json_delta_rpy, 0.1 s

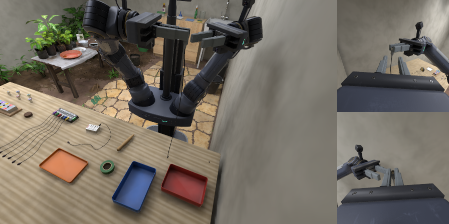R 500 174 1406, -2 100 0, 100 2 0, 10. L 459 211 1385, 78 -62 0, -62 -78 1, 30. Camera 894 246 1515, -73 -17 -67, -29 96 7

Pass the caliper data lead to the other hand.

{"right": {"grip": 0.00}, "left": {"position": {"x": 6.9, "y": -4.2, "z": 0.0}}}
